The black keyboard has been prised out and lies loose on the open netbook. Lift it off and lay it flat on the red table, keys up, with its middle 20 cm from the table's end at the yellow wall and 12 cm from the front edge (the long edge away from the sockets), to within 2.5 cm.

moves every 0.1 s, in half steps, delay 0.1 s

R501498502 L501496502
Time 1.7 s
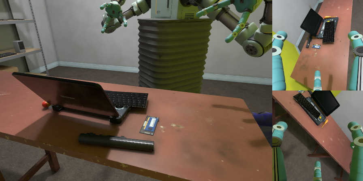C525 R465510487487553416402481503142t500418647i571541647m429541647e447520586 L561502388414546479473494596142t500582647i571459647m429459647e634531436

L489502501499500498500
L473508500496502493500
L445520497495504487500
L419530494492504479500
L399542490490506476500
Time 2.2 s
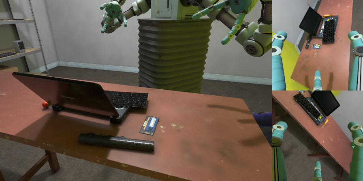C525 R465510487487554416402481503142t500418647i571541647m429541647e447520586 L556505388416549479474497597142t500582647i571459647m429459647e633531434

L387550490488506472500e467468438
L383554490490508471500e460462430
L381556491489508470500e454452422
L383560490489508470500
L383562490491508469500
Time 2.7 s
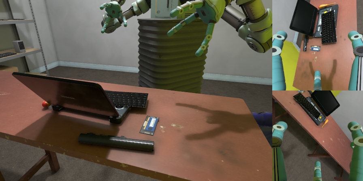C525 R465510487487554416402481503142t500418647i571541647m429541647e447520586 L535515386425562479479507598142t500582647i571459647m429459647e627524422

L393558491492508471500
L409552492495508471500
L422546492496506475500
L431544492497506477500e430446446
R502496504 L435544490500506478500e414482458
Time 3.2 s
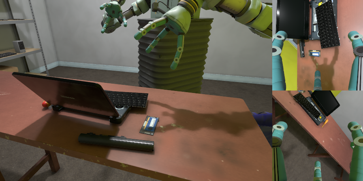C525 R465510487487554417402481503142t500418647i571541647m429541647e447520586 L512529384439577480488516598142t500582647i571459647m429459647e615508406

L436546492502508477500e402512469
L431548492503508474500e387528476
L420558493506510468500e367532480
L411568493509512464500
L410574494512514461500
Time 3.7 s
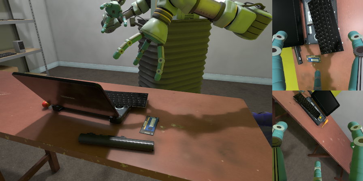C525 R465509487487554417402481503142t500418647i571541647m429541647e447520586 L500539382452586483495516599142t500582647i571459647m429459647e595508399

L417574495512516458500e349492493
L430570495512514458500e359472495
L444564495512514458500e368460500
L458558497513512460500e376462507
L470550497512512462500e384466514
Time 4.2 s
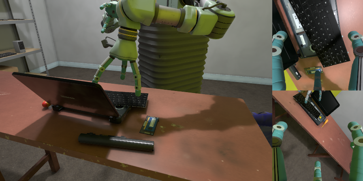C525 R465510487487554416402481503142t500418647i571541647m429541647e447520586 L483556381481598496510506599142t500582647i571459647m429459647e566507398

L481538498511510468500e402472518
L488524499508508476500e424478518
R502498504 L496512500
hold
hold
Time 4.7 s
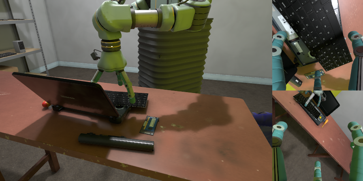C525 R465510487487554416402481503142t500418647i571541647m429541647e447520586 L480563380500600503516497599142t500582647i571459647m429459647e547501401

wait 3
L502494504
hold
L503492505
L502494504
hold
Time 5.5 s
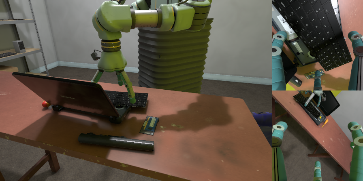C525 R465510487487554416402481503142t500418647i571541647m429541647e447520586 L480563380500600503516497599142t500582647i571459647m429459647e547501401

hold
L503508501504500498500
L504520500505498497500
L504530500506498499500e484508508
L503530501506498499500e484504508
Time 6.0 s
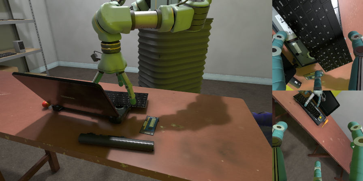C525 R465510487487553416402481503142t500418647i571541647m429541647e447520586 L481565380501600505516495599142t500582647i571459647m429459647e547501401

L502522504
L502512508
L502506513496500500500
L503502519494500501500
L504500521494500501500
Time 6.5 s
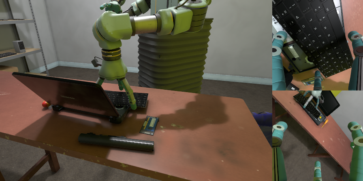C525 R465510487487554416402481503142t500418647i571541647m429541647e447520586 L481569381501600507515493599142t500582647i571459647m429459647e546502402

L504500521
L505502518494500501500
L503504514492500502500
L503506510492500502500
hold
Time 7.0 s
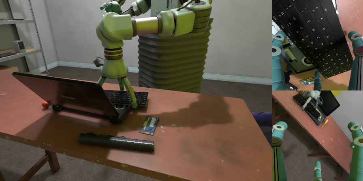C525 R465510487487553416402481502142t500418647i571541647m429541647e447520586 L481570384500600502515498599142t500582647i572458646m429459647e549503401

L502504504i499502501
hold
hold
Li498503501
hold
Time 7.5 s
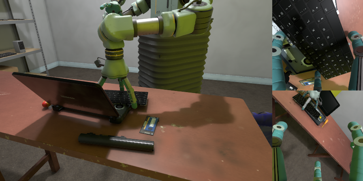C525 R465510487487553416402481503142t500418647i571541647m429541647e447520586 L481571384499600500515500599142t500582647i572458646m429459647e550504401

Li498503501
Lt500504498
Lt500489504
Lt500487505
Lt500487505
Lt500486504
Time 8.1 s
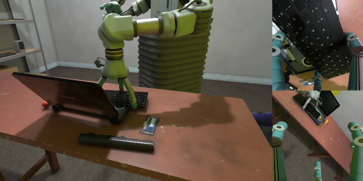C525 R465510487487553416402481503142t500418647i571541647m429541647e447520586 L481571384499600500515500599142t500575649i571458646m429459646e550504401

Lt500486503
Lt500486503
Lt500486503i499505502
Lt500486503m500504501
Lt500486503
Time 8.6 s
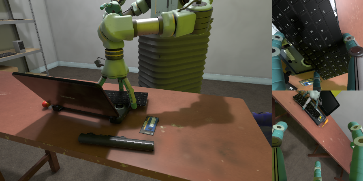C525 R465510487487553416402481503142t500418647i571541647m429541647e447520586 L481571385499600501515499599142t500570651i572455645m429455646e550504401

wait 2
L501494502
L503486501
L503472501
L503460501499500498500
L507452501
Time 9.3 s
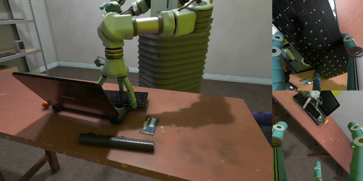C525 R465510487487554416402481503142t500418647i571541647m429541647e447520586 L481570384500600501515499599142t500569652i572455646m429454645e550503400

L514454502
L516468501
hold
hold
hold
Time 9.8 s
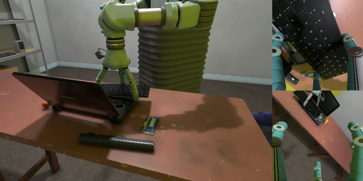C525 R465510487487553416402481502142t500418647i571541647m429541647e447520586 L483563384500600501516499599142t500569652i572455646m429454645e552499399

hold
L522494500500502500500
L548492498502506499500
L584490493503508501500
L608488492504510500500
L627488490504512500500
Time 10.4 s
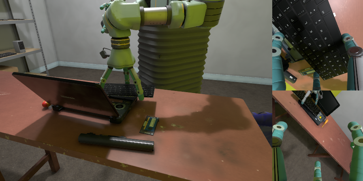C525 R465510487488553416402481502142t500418647i571541647m429541647e447520586 L489562384501600501518499598142t500569652i572455646m429454645e558498397

L634490491504512498500
L636492490504512498500
L636494490504510498500
L636496490504510500500
L639500491503508501500
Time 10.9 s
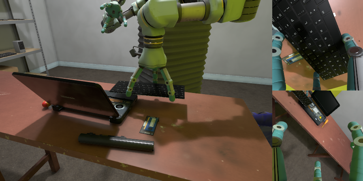C525 R465510487487554416402481502142t500418647i571541647m429541647e447520586 L516561380501600504526496597142t500569652i572455646m429454645e584494394

L639504491503508501500
L634512491502508499500
L614526492
L593542493502504499500
L559548497502502499500
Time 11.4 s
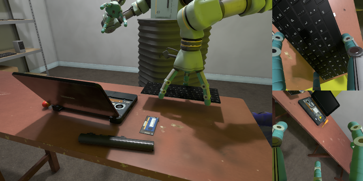C525 R465510487487553416402481502142t500418647i571541647m429541647e447520586 L543563378501600505531495595142t500569652i572455646m429454645e607485397

L530548498
L509536500
L502528504
L500516504
L502510504
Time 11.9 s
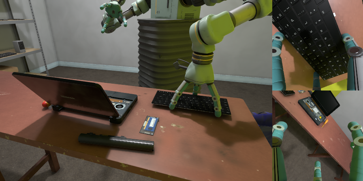C525 R465510487487554416402481503142t500418647i571541647m429541647e447520586 L550572377502600506532494594142t500569652i572455646m429454645e609485398

L501504502
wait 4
Lt500494501i499503501m500503501
Lt500499500i500499500m501500500
Lt500499500i500501500m501500500
Lt500499500i500501500m500501500
Lm500501500
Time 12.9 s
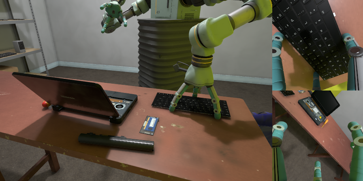C525 R465510487487554416402481503142t500418647i571541647m429541647e447520586 L551574377502600506532494594142t500570651i572454645m429453645e609486398

hold
L500494500t500498501
L499486498
L500470500496500502500t500497501m500501501
L501452502490500503500i500502501
L504438507479500504500t500496501
L503430510468500507500
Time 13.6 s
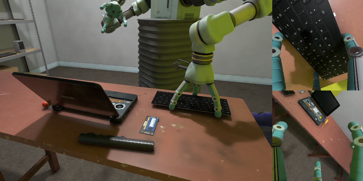C525 R465510487487554416402481502142t500418647i571541647m429541647e447520586 L550572376501600505532495595142t500571652i572454645m429453645e610484398

L503426514462500508500t500496501
L503424514458500510500m500502500
L504422516458500510500t500496501
L505422518457500513500i500503500
L504420521457500513500t500495501
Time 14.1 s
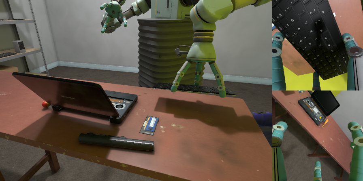C525 R465510487487553416402481503142t500418647i571541647m429541647e447520586 L551557378496598479532521592142t500570652i572454646m429453645e619475401

L505422522459500512500
L505428522462500510500m499503501
L505440518470500506500t500495501i500503501
L505462513479500504500
hold
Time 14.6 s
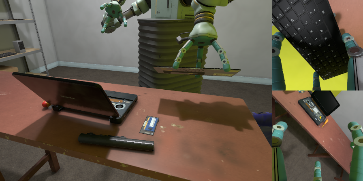C525 R465510487487553416402481503142t500418647i571541647m429541647e447520586 L551542381488587453529549583142t500570652i572454645m428454645e625468405

L502492504t500494501
Lm500503500
hold
Li499503501m500503500
L500504500504500500500
L498518496513500498500t500493502
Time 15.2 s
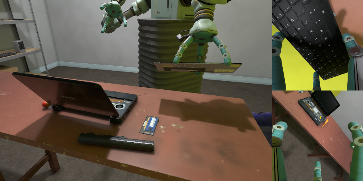C525 R465510487487554416402481502142t500418647i571541647m429541647e447520586 L552539381487585449529552580142t500570652i572454645m429454645e626468406

L497538490524500495500
L495556487534500492500m500503501
L496568484542500490500
L495572485545500491500
L497572486546500490500
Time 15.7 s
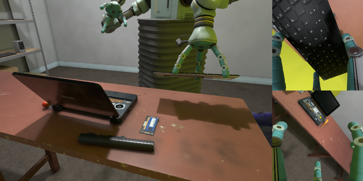C525 R465510487487554416402481503142t500418647i571541647m429541647e447520586 L551548379491593464530537588142t500570652i572454645m428454645e623471404

L496570488544500489500
L497568490544500489500t500493501i500504501
L498564492542500490500
L499558494535500494500
L499552498524500495500t500493502i500504502
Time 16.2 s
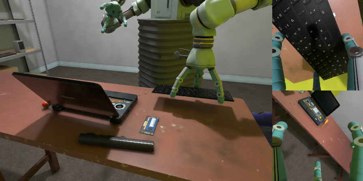C525 R465510487487554416402481503142t500418647i571541647m429541647e447520586 L550562377498600492532508594142t500569652i572454645m428454645e614480399

L501544502m501503502
L501532502t500492502
L501522502t500492501i499505501
L501512502500500500500m501504501
L501506502
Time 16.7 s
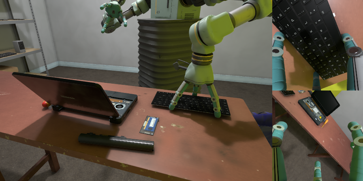C525 R465510487487554416402481503142t500418647i571541647m429541647e447520586 L550573377502600506532494594142t500569652i572454646m429453646e609486398

L501502502
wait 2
Lm501505501
hold
Lt500509497
Lt500514495
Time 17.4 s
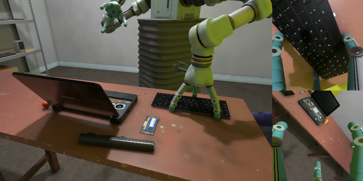C525 R465510487487554416402481503142t500418647i571541647m429541647e447520586 L550574377502600506532494594142t500570652i572454646m429454645e609486398

Lt500513495
Lt500508496i499501500m501501500
Lt500499500m501500500
Lt500496502
hold
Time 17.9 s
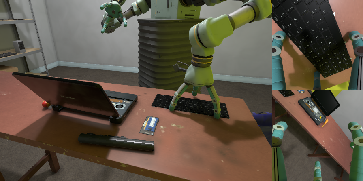C525 R465510487487554416402481503142t500418647i571541647m429541647e447520586 L550574377502600506532494594142t500582647i572458646m429457646e609486398

hold
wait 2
L500492500
L500484500
L500468500496500502500
L501452502492500502500t500503498
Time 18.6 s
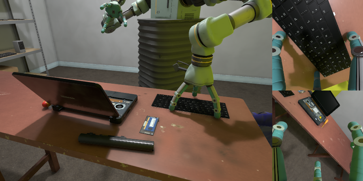C525 R465510487487554416402481503142t500418647i571541647m429541647e447520586 L550573377502600506532493595142t500580648i572458646m429457646e609486398

L503440505480500505500t500507496
L503450505482500505500t500508496
Lt500507496
Lt500505498
hold
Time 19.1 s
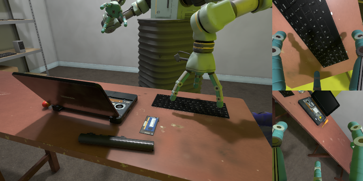C525 R465509487487553416402481503142t500418647i571541647m429541647e447520586 L550565377499600497532503595142t500589643i572458646m429457646e614481399

Lt500492504i499501501m500502501
L500488504494500501500
L501476506484500504500m500502501
L502460508472500507500
L505448509466500508500
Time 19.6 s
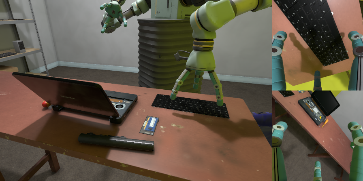C525 R465510487487554416402481502142t500418647i571541647m429541647e447520586 L550564377499600494532506595142t500582647i571458647m429458647e614480399

L505438513462500508500
L504430516460500509500
L504424521458500510500
L505420522459500512500
L505422522462500510500
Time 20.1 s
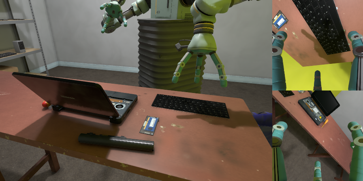C525 R465510487487554416402481503142t500418647i571541647m429541647e447520586 L551552378492595469531532589142t500582647i571459647m429459647e621472403

L504430521469500509500
L504450516478500505500
hold
hold
hold
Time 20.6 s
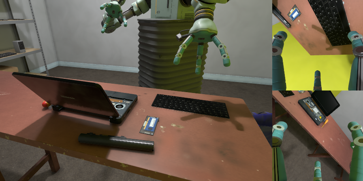C525 R465510487487553416402481503142t500418647i571541647m429541647e447520586 L551539381487586450528552581142t500582647i571459647m429459647e626466406

hold
hold
hold
hold
hold
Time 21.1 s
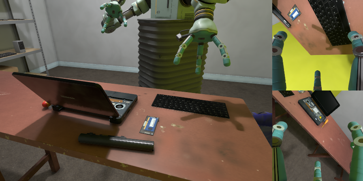C525 R465510487487554416402481502142t500418647i571541647m429541647e447520586 L551539381487585450529552581142t500582647i571459647m429459647e625466406

hold
hold
hold
hold
hold
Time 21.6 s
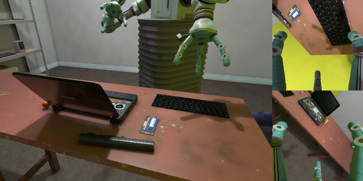C525 R465510487487554416402481502142t500418647i571541647m429541647e447520586 L551539381487585450529552581142t500582647i571459647m429459647e625466406

done
